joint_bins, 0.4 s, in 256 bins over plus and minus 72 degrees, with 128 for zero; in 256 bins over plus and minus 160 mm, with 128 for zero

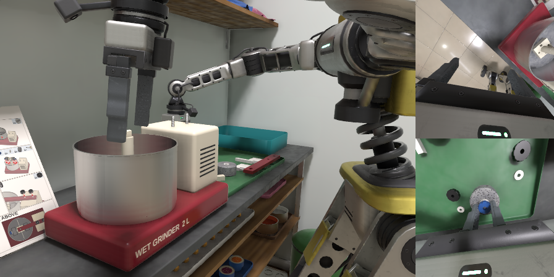R joints 85 49 -106 68 -85 70 -140, 523 -370 87, 0 0 -100, 39 92 0, 26. L joints 96 69 -82 109 -88 98 45, 421 331 280, 10 1 -100, 10 -100 0, 110. Torso joints 418. Base. Camera 266 736 348, 13 -97 -20, -99 -13 3

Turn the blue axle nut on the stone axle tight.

130 127 124 128 131 126 160 0 128 128 128 128 128 128 128 255 127 128 128 128
